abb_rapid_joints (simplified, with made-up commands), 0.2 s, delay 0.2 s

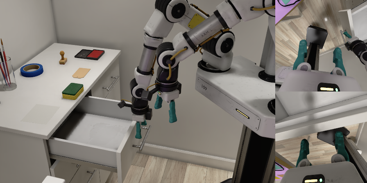R joints -1 46 -6 120 18 17 23, 382 -206 808, -4 1 -100, -68 -73 1, 72. L joints -29 19 0 109 0 52 28, 403 -7 1020, 0 0 -100, 0 -100 0, 72. Torso joints 683. Camera 854 657 1574, -40 -76 -51, -88 47 -1
T_ROB_R: MoveAbsJ [-0.9,45.9,-6.1,120.0,17.6,17.0,22.6], v10, fine, tool0;
T_ROB_R: g_MoveTo 72.0;
T_ROB_L: MoveAbsJ [-28.7,18.5,-0.2,109.0,0.0,52.4,28.5], v10, fine, tool0;
T_ROB_L: g_MoveTo 72.0;
Set_torso [682.7];

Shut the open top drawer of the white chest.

T_ROB_R: MoveAbsJ [0.7,50.8,-8.5,113.1,17.2,14.5,22.4], v150, fine, tool0;
T_ROB_L: MoveAbsJ [-28.8,18.8,-0.2,108.7,0.0,52.5,28.5], v20, fine, tool0;
